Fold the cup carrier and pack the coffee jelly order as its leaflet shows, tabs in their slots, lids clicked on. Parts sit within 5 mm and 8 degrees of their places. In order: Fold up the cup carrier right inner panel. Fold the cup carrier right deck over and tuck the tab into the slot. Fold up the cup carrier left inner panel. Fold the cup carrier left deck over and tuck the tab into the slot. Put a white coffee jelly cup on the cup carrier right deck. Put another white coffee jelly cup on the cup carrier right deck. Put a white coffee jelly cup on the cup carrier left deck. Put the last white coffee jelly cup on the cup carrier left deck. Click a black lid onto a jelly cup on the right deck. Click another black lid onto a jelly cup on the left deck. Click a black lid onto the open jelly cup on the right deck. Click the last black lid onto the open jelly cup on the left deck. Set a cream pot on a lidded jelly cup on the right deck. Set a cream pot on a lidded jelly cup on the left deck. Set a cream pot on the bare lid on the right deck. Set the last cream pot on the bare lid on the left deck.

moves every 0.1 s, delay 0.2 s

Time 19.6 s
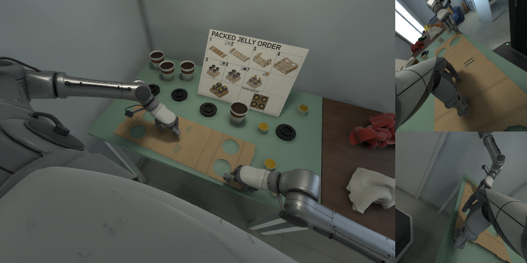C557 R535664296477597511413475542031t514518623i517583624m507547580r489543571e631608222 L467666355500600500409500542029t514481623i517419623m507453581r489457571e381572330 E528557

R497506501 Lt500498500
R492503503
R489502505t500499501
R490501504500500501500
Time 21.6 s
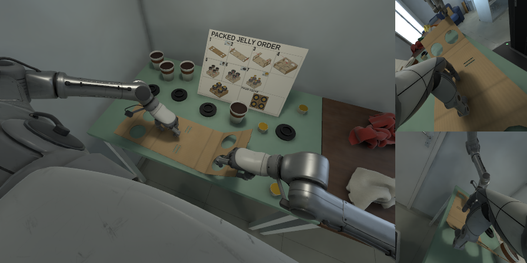C557 R523638302471595514415467541031t514518621i517583624m507547580r489543571e629607233 L467666355500600500410500543029t514481622i517419623m507453581r489457571e381572330 E528557

R515515492t501503501
R524522488t500499500
R526529487t500497500
R525534488t499495500 Lt500499501
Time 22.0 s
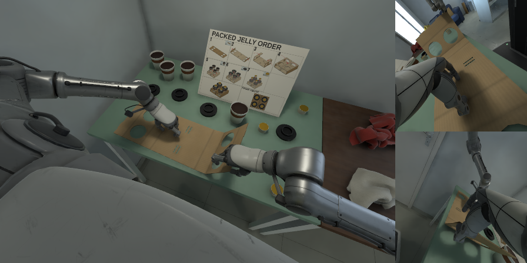C557 R525639301472595514414469541020t516528621i517583624m507547580r489543571e631606230 L467666355500600500410500543029t515480622i517417623m507453581r489457571e382572330 E528557

R523533490t499495501 Li497491503
R520529491t499494501
R513527494
R506525497t500497500
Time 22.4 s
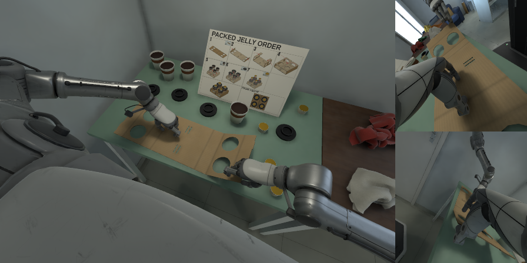C557 R534652296472595514414469540025t515524622i517583624m507547580r489543571e634604222 L467666355500600500410500543029t515480622i517417623m507453581r489457571e381572330 E528557

R502515499t500498500 Lt500499501
R500505499 Lt500500501
hold
Li497491504
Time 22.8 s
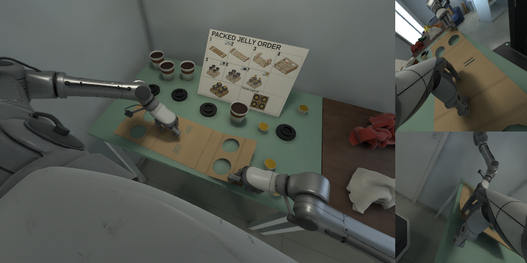C557 R537662295472595514414469540029t515520622i517583624m507547580r489543571e634604219 L467666355500600500410500543029t515480622i516418623m507453581r489457571e381572330 E528557

hold
hold
R500500500 L500508499
R500500501 Li497490503
Li497489503
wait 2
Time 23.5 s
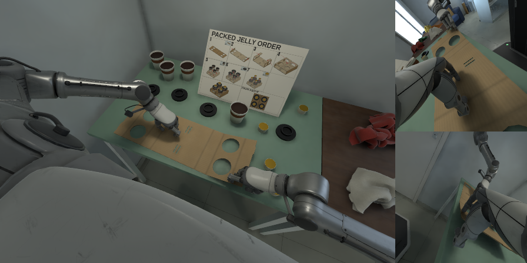C557 R537662295472595514414469541030t514519622i517583624m507547580r489543571e634604220 L467666355501600500410501543029t515481622i516418624m507453581r489457571e381572330 E528557

R499505500
R497509500500500499500
R493507502499500498500
R491504504498500495500
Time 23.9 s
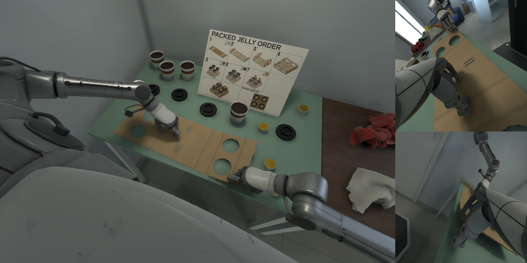C557 R537664295472595513414469540030t514519622i517583624m507547580r489543571e633605220 L467666355501600500410501543029t515481622i516418624m507453581r489457571e381572330 E528557

R489502505496500491500i499501500 Li497488502
R490500505494500487500 Lt500501500
R492498504491500481500
R494498503489500477500 Lt500501500
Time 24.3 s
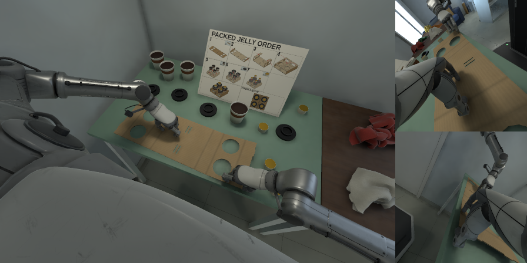C557 R533665297481598509411479542030t514519622i516582623m507547580r489543571e630609224 L467666355501600500410501543029t515481622i516418623m507453581r489457571e381572330 E528557

R493498503490501477500i499502502e478504548
R492499504491500479500t501503499e476502547
R490500504492499484500t501505499i499505503
R487501505494499489500t501507499i498507504 Li497488503
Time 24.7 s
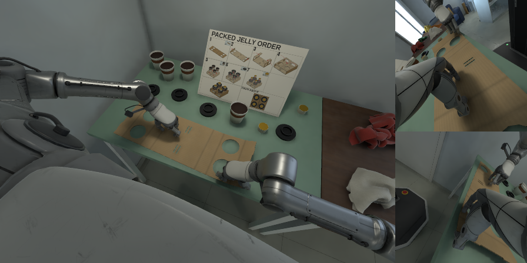C557 R531664298515599493411516543032t514514623i517578621m507547580r489543571e620612245 L467667355501600500410501543029t515481622i516418623m507453581r489457571e381572330 E528557

R483500507497500493500i498510504 Lt500500501
R480499509498500496500t502509499i498512505
R480500509500500499500t502510498i498514504
R480501509501499502500t502514498i497513503
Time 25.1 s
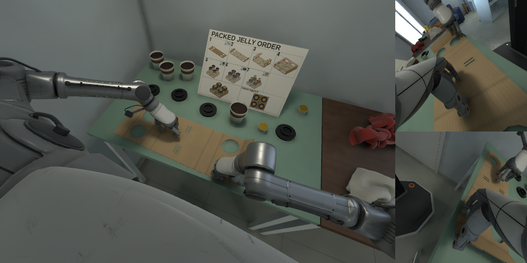C557 R526664300525596488413528542035t513511623i517577623m507547580r489543571e612613256 L467667355501600500410501543030t515481622i516418623m507453581r489457571e381572330 E528557

R482503508503499507500t503515498i498511502
R483504507505500510500t503516498 Li497487504
R487505505506500513500t503516498i499505500
R489506505507499515500t502513500i501494500 Lt500500502
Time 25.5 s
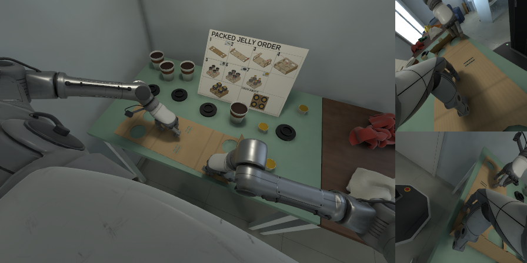C557 R519664304517598492412518543039t513512622i515589625m507547580r489543571e609616255 L467667355501600500410501543029t515481622i516418623m507453581r489457571e381572330 E528557

R493508503507499514500t501508500i502488498m500500498r500500498
R497508501506500512500t500503501i502488499m500500497r500500497
Rt500503501m500500496r500500497 Lt500501501
Rt500498501i500503499m500500502r500500502
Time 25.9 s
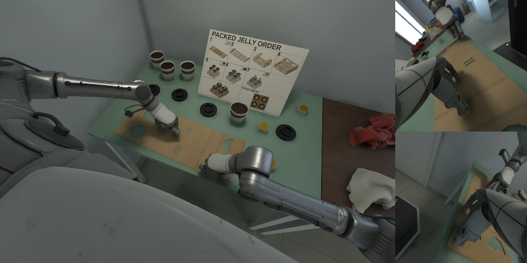C557 R515666305500600501410500543027t515521621i516582625m507547579r489543570e611619248 L467666355501600500410501543029t515480622i516417624m507453581r489457571e382572330 E528557

R501501499498500497500t499498502
R504495497496500492500 Lt499501501
R510489495496500492500t499497502
R515485492498500495500
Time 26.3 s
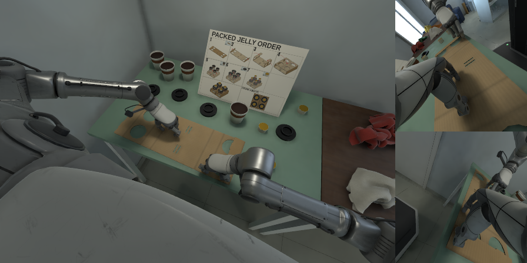C557 R516665305503600499410503543029t515520622i517582623m507547580r489543571e611618249 L468666355501600500410501543029t515480622i516417624m507453581r489457571e382572330 E528557

R521483490498500497500 Lt499502501
R524480490t499498503i499502502
R523470492501500502500t499497503i499503503
R522462494502500505500t500499501i500501502 Lt499502500i497488502
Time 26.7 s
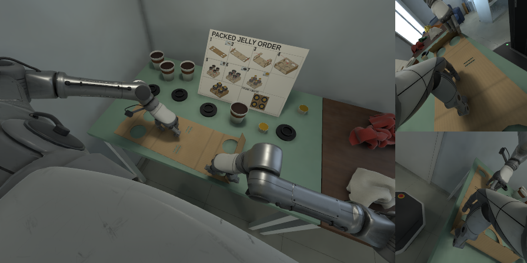C557 R525657301509600496410510543032t514517623i517583624m507547580r489543572e618613248 L467666355501600500410501543029t515480622i516417624m507453581r489457571e382572330 E528557

R526469497502500505500t499498503i500503504
R532482499502500504500t500500501i500501502
R535492501501500503500t499496504i500505504 Lt499503501
R535498503500500502500t499499501i500501501
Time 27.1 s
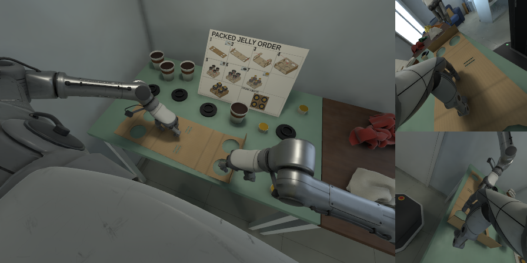C557 R534645300503600500410503543036t513515626i516587628m507547580r489543572e626605244 L467667355501600500410501543029t515481622i516417623m507453581r489457571e382572330 E528557

R529508504t499496504i500504504
R522518504499500499500t499498502i500500501
R513524502t499496503i500503503
R506525501t499498501i501500500 Li497488503
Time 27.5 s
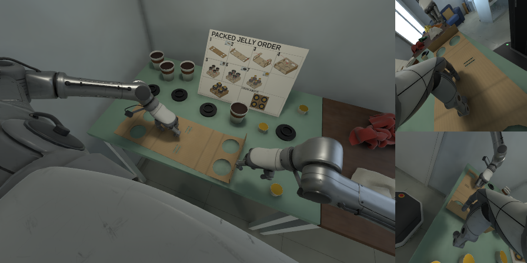C557 R547647301501600500410501543041t513512630i516590631m507547580r489543572e636597235 L467667355501600500410501543030t515481622i516417623m507453581r489457571e381572330 E528557

R502524501t499497503i500504504
R500522500t499497502i500504503
R500514499
R500504500
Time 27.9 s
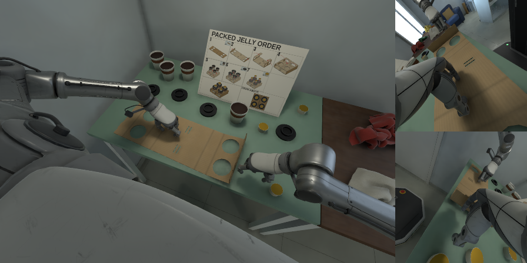C557 R549659302501600499410502543047t512508633i516595635m507547580r489543572e634601232 L467667355501600500410501543030t515481622i516417623m507453581r489457571e381572330 E528557

hold
hold
R498506500
R496512501
R494510503
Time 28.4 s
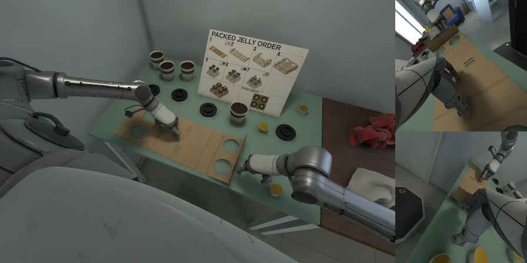C557 R549660302502600499410502543048t511507634i516596635m507547580r489543572e634601232 L467667355501600500410501543030t515481622i516417623m507453581r489457571e381572330 E528557

R493503503
R493496503 Li497488504
R494491502
R493481503500500499500
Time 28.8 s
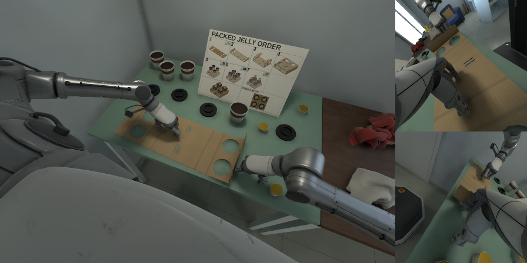C557 R547663303502600499410502543047t511507634i516592636m507547580r489543572e631604234 L467667355501600500410501543030t515481622i516417623m507453581r489457571e381572330 E528557

R489473504499500498500i500507499
R485468507498500496500
R480467509497500494500i500508499
R472469513497500493500
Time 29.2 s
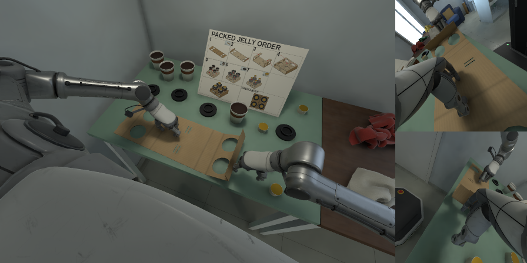C557 R543654305504600499410504543047t511507634i516592636m507547580r489543572e630602241 L467666355501600500409501542030t514481622i516418624m507453581r489457571e381572330 E528557

R464474516497500493500i500509499
R459484519497500494500 Li497487503
R458496520497500496500i500511499
R462511517499500499500
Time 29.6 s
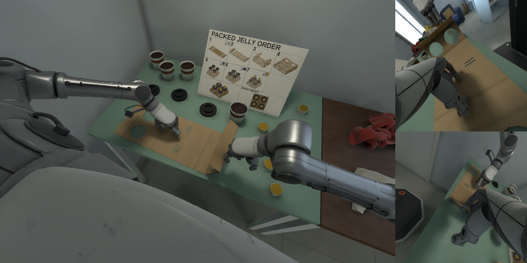C557 R531642310513599495411514543047t511507634i516592635m507547580r489543572e620599262 L467666355501600500409501542030t514481622i516418624m507453581r489457571e381572330 E528557

R469523514502500503500i500506500 Li497487503
R480527509506500512500i500502500
R489524505510499521500i500501500
R493520502514500528500i500499500
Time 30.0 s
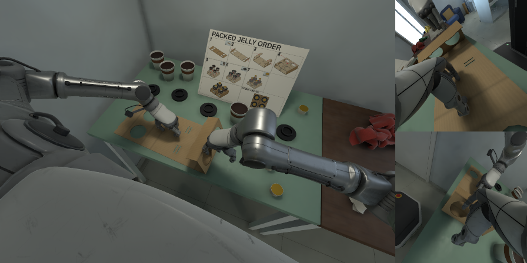C557 R517648317511599495410512543051t511507634i516601635m507547580r489543572e610606266 L468666354501600500410501543030t515481622i516417623m507453581r489457571e382572329 E528557

R494516502516500531500i500499500
R493511503515500529500i500499500
R492506504512501525500
R489502505508501517500i500501500
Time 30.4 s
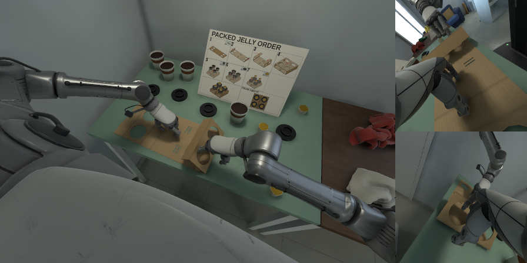C557 R511656320471595514414468540049t511507634i516597635m507547580r489543572e613618245 L467666355501600500410501543030t515481622i516418624m507453581r489457571e381572330 E528557

R487499506505501509500i500504500 Lt500502501
R484498507502500504500i500506500
R483499508i500508499
R484500507i500508499
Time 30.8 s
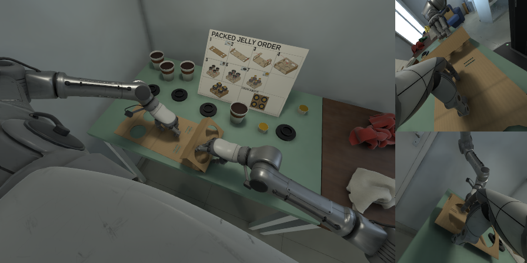C557 R506656322452585523423447536046t511507634i516591636m507547580r489543572e612620242 L467666355501600500410501543030t515481622i516418623m507453581r489457571e381572330 E528557

R487502506i500508499
R492501503i500508499
R499499500 Lt500501501i498487502
R511494494500500499500
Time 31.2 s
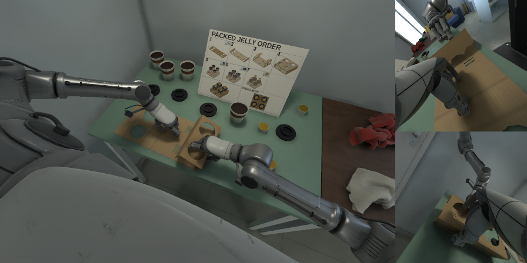C557 R500657325451584523424446536048t511506634i516594636m507547580r489543572e607622246 L467666355501600500410501543030t515481622i516417624m507453581r489457571e381572330 E528557

R522490489
R529489486499500499500
R532489484i500501500
R533490483i500499500
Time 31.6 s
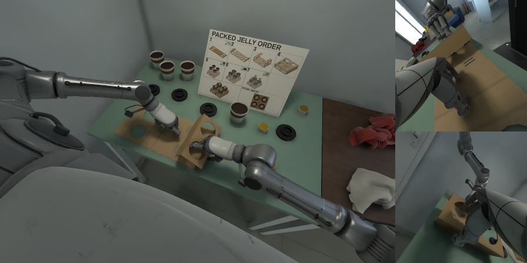C557 R504655323452584524424446536051t511506634i516599635m507547580r489543572e611621243 L467667355501600500410501543029t515480622i516416623m507453581r489457571e382572330 E528557

R533491483i500498500e530477484 Li498489503
R532492484i500497500
R530492488i500497501
R526493498i500497501
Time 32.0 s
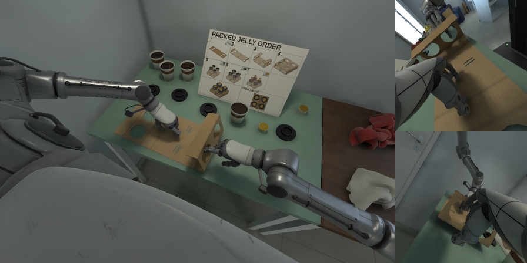C557 R520650316452585523424447537050t511507634i516599635m507547580r489543572e627610235 L467666355501600500410501543029t515480622i516416623m507453581r489457571e381572330 E528557

R522494509 Li498490503
R519495522
R516495529
R509496520
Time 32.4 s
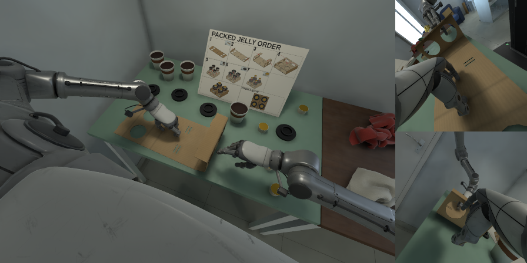C557 R530647317452585523424447536049t511507634i516596636m507547580r489543572e635595240 L467666355501600500410501543030t515480622i516417623m507453581r489457571e381572330 E528557

R503498507 Li498490504
R501499500
hold
hold
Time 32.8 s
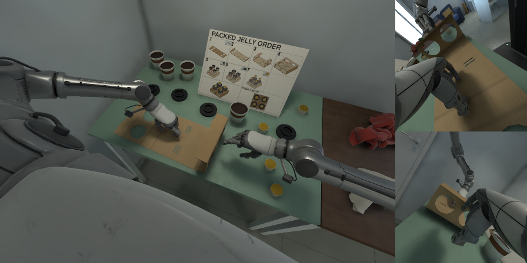C557 R534646324452585523424447536049t511507634i516596636m507547580r489543572e636589245 L467666355501600500410501543030t515481622i516417623m507453581r489457571e381572329 E528557

R497499501501500502500 Li498490503
R492499503502500504500e496504504
R486500506502500504500e492507509
R480501509502500503500e488512512
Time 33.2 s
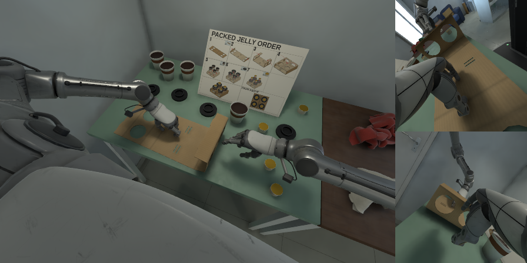C557 R533646324450583524425445536049t511507634i516596636m507547580r489543572e635590246 L467666355501600500410501543030t515481622i516417624m507453581r489457571e381572330 E528557

R472503512502500503500e481524511
R469505514e475529511
R471513513501500503500e475528509
R476519511502501503500i500500499e474530504
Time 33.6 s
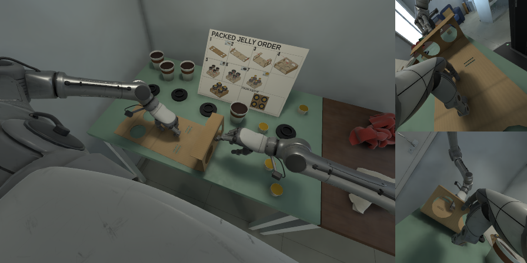C557 R524646328447581526427441534048t511507634i516595636m507547580r489543572e630596250 L467666355501600500410501543030t515481622i516417624m507453581r489457571e381572330 E528557

R480517509e477525504
R482510509
R482503508499500497500
R483499508498500494500
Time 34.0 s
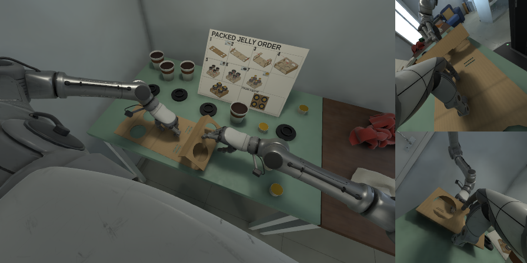C557 R513652333444578527429438534048t511507634i516595635m507547580r489543572e620607253 L467666355501600500410501543030t515481622i516417624m507453581r489457571e381572330 E528557

R486498506497500493500 Lt500500501
R489499505497500493500 Lt500500501
R490499505497501492500i500501501 Lt500501500i498491503
R492499504496501492500t501505501 Lt500501500
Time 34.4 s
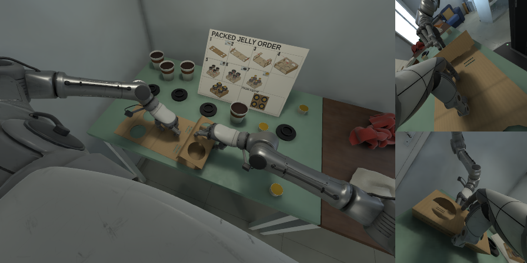C557 R506653337450584523424445535051t511503633i516595635m507547580r489543572e611613257 L467666355501600500410501543030t515481622i516417624m507453581r489457571e381572330 E528557

R493500503496500491500 Lt500499500
R494501503496500491500i500498500 Lt500499500
R497500501498500494500t501515501i501488500m500500498r500500498
Rt502527499i502475498m500500496r500500497
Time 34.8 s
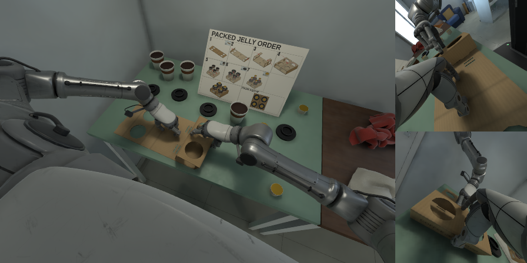C557 R503654338461590518418457539054t511502634i516596636m507547580r489543572e605615260 L467666355501600500410501543030t515481622i516417623m507453581r489457571e381572330 E528557

Rt503539496i503465495r500500497
R499499500500500500500t502530496i502478496m500500497r500500497
Rt501520498i501491497m500500497r500500497
Rt500511499i500500499m500500497r500500497 Lt500499500i498491502
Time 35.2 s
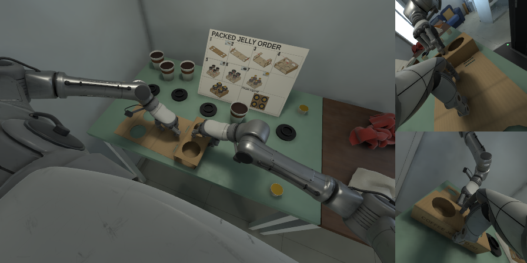C557 R503654338465592517417461539036t512511634i517580635m507547577r489544569e605615261 L467666355501600500410501543030t515481622i516417623m507453581r489457571e381572329 E528557

Rt499505500i499506500m500500497r500500497
Rt499501500i499508501m500500497r500501497
Rt499498500i499509501m500500497r500501497 Lt500499501i498491503
R500500499t499497499i500508500
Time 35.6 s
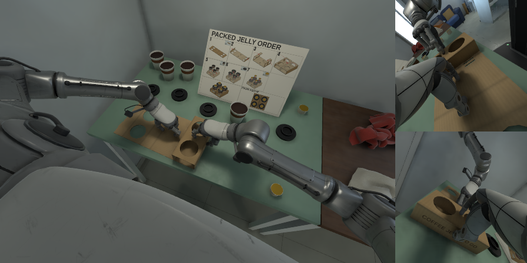C557 R503654339465592517417461539030t513516634i518577634m507547574r489544565e605615261 L467666355501600500410501543030t515481622i516417623m507453581r489457571e381572329 E528557

Ri500506499r500501500 Lt500498501
Rt499498500m500500502r500500502
Rt499498500i499503499m500500503r500500503
Rm500500504r500499503 Li498492504
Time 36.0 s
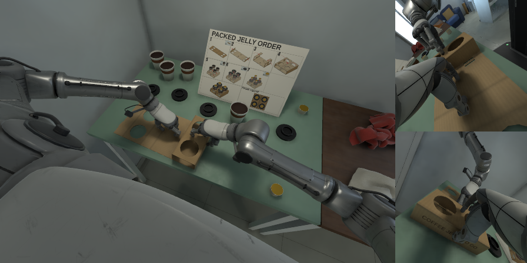C557 R503654338465592517417461539040t512512634i517587634m507547571r489545563e605615261 L467666355501600500410501543029t515480622i516417623m507453581r489457571e381572330 E528557

Rt500498500i500505502m500500503r500499503
Rm500500503 Lt500499501
Rr500500502 Li498492503
Rm500500502 Li498492503
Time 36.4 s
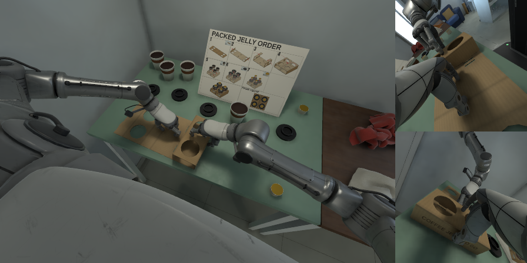C557 R503654338465592517417461539043t512509634i516590633m507547575r489544566e605615261 L468666355501600500410501543029t515480622i516417623m507453581r489457571e381572330 E528557

Rt500499500i500501500m500500504r500500504
R500502500t500498500i500502500
R499504500i500503500
R498503500 Li498493503
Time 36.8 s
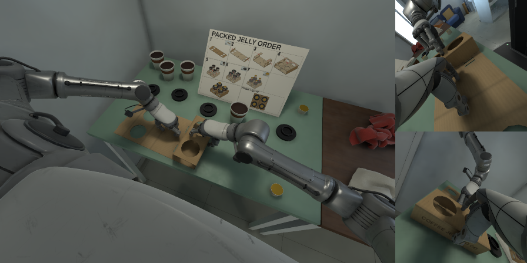C557 R503654338465592517417461539046t512508634i516594635m507547579r489544570e605615261 L468666355501600500410501543029t515480622i516417623m507453581r489457571e381572330 E528557

hold
hold
R500500500
R499501500i500500501
hold
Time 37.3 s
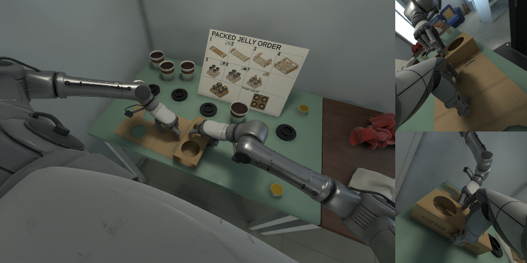C557 R502655339465592517417461539049t511507634i516596635m507547580r489544571e604616261 L468666355501600500410501543029t515480622i516417623m507453581r489457571e381572330 E528557

R499500500
hold
hold
hold
